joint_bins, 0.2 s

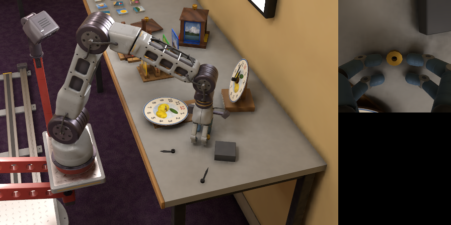R joints 29 15 100 0 65 93, 742 -248 0, 0 0 -100, -53 -85 0, 35, tips 18 -26 131, 18 25 130, -18 25 131, -18 -25 131. Torso joints 94. Camera 249 -1426 1132, 23 74 -63, 96 -29 1

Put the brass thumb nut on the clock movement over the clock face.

128 128 130 128 126 128 71 128 128 128 128 128 128 128 128 128 128 128 128 128
